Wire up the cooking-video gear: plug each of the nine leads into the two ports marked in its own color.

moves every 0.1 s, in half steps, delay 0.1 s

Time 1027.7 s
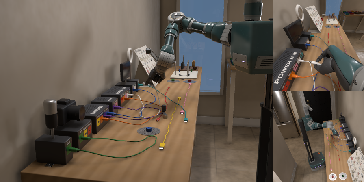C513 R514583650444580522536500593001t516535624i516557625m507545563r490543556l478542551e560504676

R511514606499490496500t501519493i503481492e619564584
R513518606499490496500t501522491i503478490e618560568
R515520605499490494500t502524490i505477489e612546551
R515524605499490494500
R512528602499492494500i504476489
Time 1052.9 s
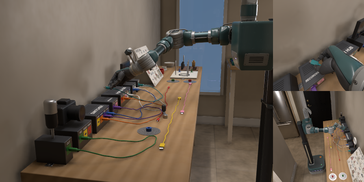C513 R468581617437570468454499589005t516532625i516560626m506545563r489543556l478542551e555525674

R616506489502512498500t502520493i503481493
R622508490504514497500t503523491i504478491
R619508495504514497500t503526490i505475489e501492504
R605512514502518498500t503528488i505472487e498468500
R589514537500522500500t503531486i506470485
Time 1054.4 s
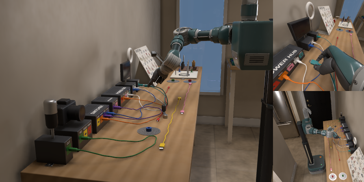C513 R516588660444582510513497599004t517533624i517560626m506545563r489543556l478542551e569523699

R432498536501516494500i500484494
R439508531501514496500t502515495
R455528521t502519493i503482493r500500501l501499501
R472544514500506500500t503522492i504479492e476482470
R489554504t503524491i505476490
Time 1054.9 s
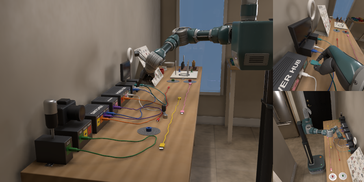C513 R501590670451586517527496596005t516532625i516560626m506545562r490543555l478542550e567523695

R496548499t502521493i503479492
R502544498t502519493i503481492r500500499
R502528500t501515495i503485495
hold
hold
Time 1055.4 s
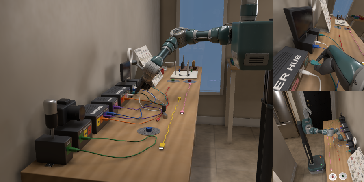C513 R499601671451585518528496596005t516532624i516560626m506545562r490543556l478542551e564524691

hold
hold
R502500498
R498498498502498498500t501517494i502482493
R494498499501494494500t501518494
R491496498501494494500t502518494
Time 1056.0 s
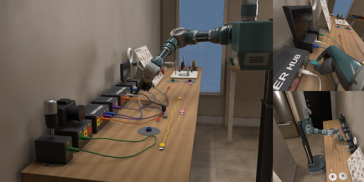C513 R499602671452586518527496596005t516533624i516560626m506545562r490543556l478542551e563525691

Ri503482493
R500498498
Rt501518494
hold
hold
R500498498
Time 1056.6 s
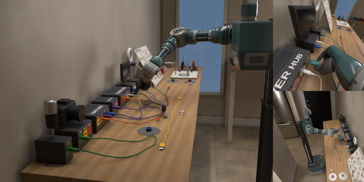C513 R498602671454587517525495597005t516533624i516560626m506545562r490543556l478542551e563524690

R495498497
R493498497
R492498500
R494498501
R496498501
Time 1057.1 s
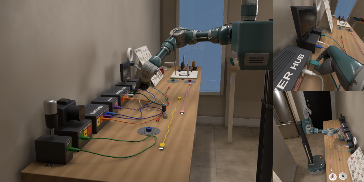C513 R496602671454587517525495597005t516533624i516560626m506545562r490543556l478542551e563524690

R496498499t502520493i504480492
R493498497t503523491i504476490
Rt504527489i505473488
Rt504530487i503469485
Rt505532485i503466482
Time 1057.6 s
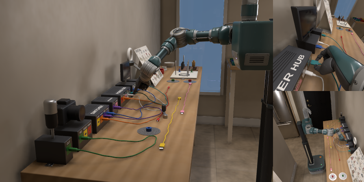C513 R496601671454587517525494597004t515534624i518560626m506545562r490543556l478542551e563524689

R497498496500498500500t506536482i506463479
R497498496
Ri508464480
hold
R495500497500502502500
R491500494500508502500
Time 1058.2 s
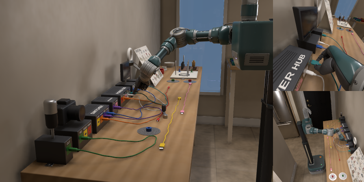C513 R496601671454587516524495597004t515534624i516560626m506545562r490543556l478542551e562524689

R489500494500510502500
R488500502500508500500
R489500506
R488500502t508535483
R489500498500500502500
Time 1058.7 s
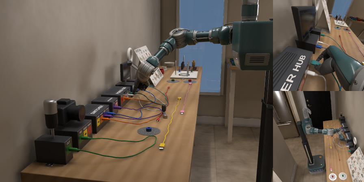C513 R495602671456588519530494595003t513534624i515560626m506545562r490543556l478542551e561525687

hold
hold
hold
R488500500500504502500t509536482i508463479
R486500501500508502500t510537481i509462478
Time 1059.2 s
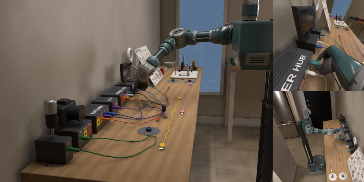C513 R495602671456588519531494595003t514534624i515560626m506545562r490543556l478542551e561525686

R484500499500510502500
R484500501500508502500
Rt507537481i509461478
hold
hold
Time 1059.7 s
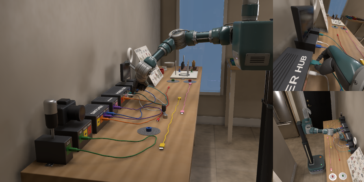C513 R494602671457588522537494593003t513535623i515561626m506545562r490543556l478542551e560526684

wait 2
R494500499500500502500t506526489i506470486
R496498499t502508498i502491498
R498498498t500499500i500501500
R500498498t500499500i500501500
R502498500t501498500i500501499
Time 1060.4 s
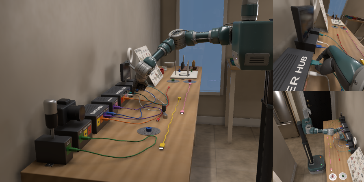C513 R493602671457587522537495593004t511535623i515563626m506545562r490543556l478542551e560526684

R506496499t501497500i500501499
R510490498t502493500i500504499m500500502r500499502l500499501
R515484495t503494501m500499505r500498504l500499504
R528478498500506500500i500502500m500497506l500499503
R544474504500512500500t502499501m500499507r500499506l501499505
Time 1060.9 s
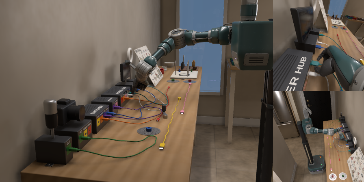C513 R494600671456587522537495593013t512528624i515567625m506545564r490542557l478541552e560525685

R563474518500524502500i500499500
R578478535498534502500m500501504r500500504l500500503e522478536
R588486562498546502500t501500500l500500502e527476546
R588490582498554500500m500500502r500500502l500500502
R581496600500558500500m500500502
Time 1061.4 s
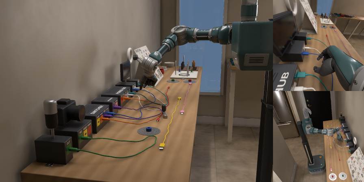C513 R510595679461587531557496582013t514527625i515567625m506543572r490541564l478540558e566521694

R575500611500560502500r500500502
R572502616500558502500r500499501l501499501
R570500617500558502500
R570498617500558502500
R570498617500558502500
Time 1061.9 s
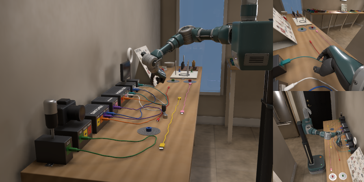C513 R529595707479586546589498545014t515527624i515567625m507543574r490540566l479539560e579521709

R567504613500558502500e543486532
R566512607500558502500e531488522
R557520593503554504500
R550530576502548502500
R535528552502536502500
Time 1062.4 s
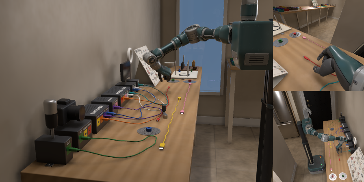C513 R546597735502586551600499496014t515527624i515567625m507543574r490540566l479539560e590521717

R520522529500524502500
R510512510
hold
R504498497502500500500
hold
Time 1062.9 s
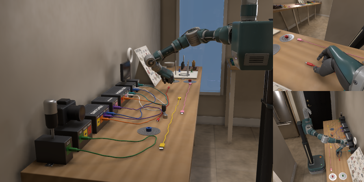C513 R552602743511586550597500478014t515527624i515567625m507543574r490540566l479539560e591524718

hold
R504506507t500501500i500498500
R504514520t501511498i501490498m500500499r500500499l500500499
R506524531t500503500i500498500m500500501r500501500l500501500
R507530533t500507498i500494498m500501500
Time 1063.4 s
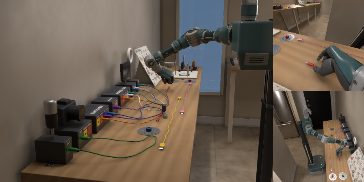C513 R552604745512586550597500477010t515529624i516565625m507543574r490540566l479539560e591525717

R507532523500502500500t501517494i502484494m500500498r500501498l500501498
R504528509t500503499i500497499m499500500r500499500l500499500
R502520500t501508498i501493498m500500498r500500498l500500498
R501514496t499489503i498510504m500500502r500500502l500500501
Ri498513505r500500501
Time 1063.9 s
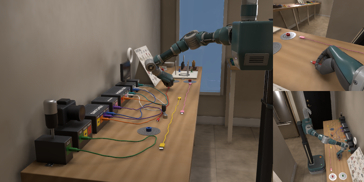C513 R553610750512585550597500476000t516539622i517553621m506543573r490540565l478539559e589529716

Ri497516505
R500514498498498500500i497518505
Ri496520505
Ri495521505
Rt500501500i497514504
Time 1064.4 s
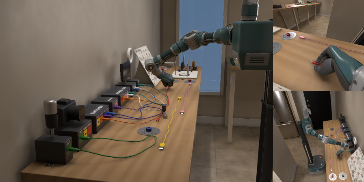C513 R552610750512585551597500477004t515531624i517554623m506543575r490540566l478540559e588530715

Ri496516504
Ri496517504
Ri496519504
Ri495521505
Ri495522505
Ri495524505
R505516497i494525504
R505512497i494526504
R507502496i494527503
